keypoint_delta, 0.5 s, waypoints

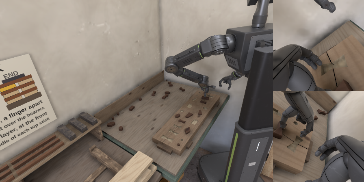R 640 683 1180, -2 100 4, -58 -4 81, 50, tips 13 8 104, 20 70 105, 5 71 106, -9 34 56, -18 33 50. L 507 746 1209, 4 100 6, -50 7 -86, 50, tips 12 -8 105, 20 -70 106, 5 -71 105, -9 -34 55, -18 -34 50. Base. Camera 837, -5 47 88, 99 11 0

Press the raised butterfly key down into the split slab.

R500500499501500500501499500t500500500i500500500m500500500r500500500l500500500 L499520499498501495502500503t500500500i500500500m500500500r500500500l500501501 B500500500
